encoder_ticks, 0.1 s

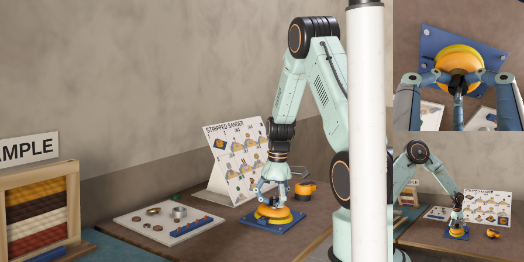R joints 43 30 111 9 33 -128, 322 -320 899, 0 0 -100, 21 98 0, 27, tips 0 -22 131, 20 10 131, -18 10 131. Torso joints 288. Base. Camera -204 850 1365, 57 -80 -18, -81 -59 3
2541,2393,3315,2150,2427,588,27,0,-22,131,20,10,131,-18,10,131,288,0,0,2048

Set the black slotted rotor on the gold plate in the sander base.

2542,2394,3315,2152,2428,588,13,0,-24,131,20,10,131,-18,10,131,288,0,0,2048
